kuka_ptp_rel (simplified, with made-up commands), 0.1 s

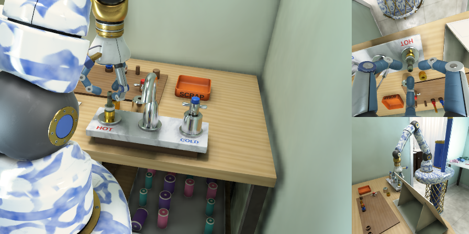R joints 20 22 25 120 -14 40 -31, 444 9 967, 0 0 -100, 71 70 1, 36, tips 0 -26 132, 23 13 133, -22 13 133. Torso joints 582. Base. Camera -282 -191 1372, 85 4 -52, 11 -99 10

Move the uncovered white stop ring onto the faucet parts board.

PTP_REL {A1 -0.72, A2 1.49, A3 -0.78, A4 0.27, A5 -1.05, A6 -1.68, A7 0.89}
GRIP(35.2)
SET_index({index_x -1.0, index_y -0.5, index_z -0.1})
SET_middle({middle_x 1.0, middle_y -1.0, middle_z -0.1})
